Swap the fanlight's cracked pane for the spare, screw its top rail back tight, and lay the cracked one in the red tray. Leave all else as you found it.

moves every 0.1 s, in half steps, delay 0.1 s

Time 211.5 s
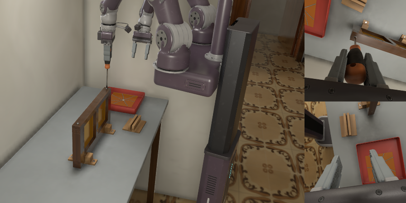C526 R498655692491591458402500521057e524542692 L461641644500600499462499407033e492537603

L501502498500622500500
L501502496502622501500
L501502496502622501500
L501502498502624501500
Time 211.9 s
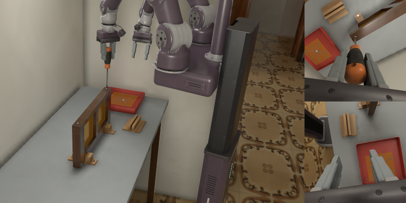C526 R498655692491591459402500521057e524542692 L461641644500600499405500470033e492537603

L501502498502624501500
L501502498502624501500
L501502498502622501500
L503502499502622501500
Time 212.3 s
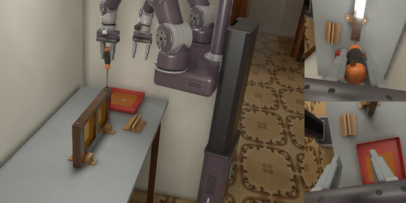C526 R498655692491591458402500521057e524542692 L461641644500600499411500545033e492537603

L503502499502622501500
L503502499502624501500
L501502498502624501500
L501502498500624500500
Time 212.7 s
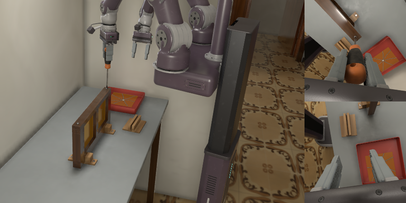C526 R498655692491591459402500521057e524542692 L461641644500600500489500599033e492537603

L501502498500620500500
L501502498502606501500
L501502496502588501500
L501502496502552501500
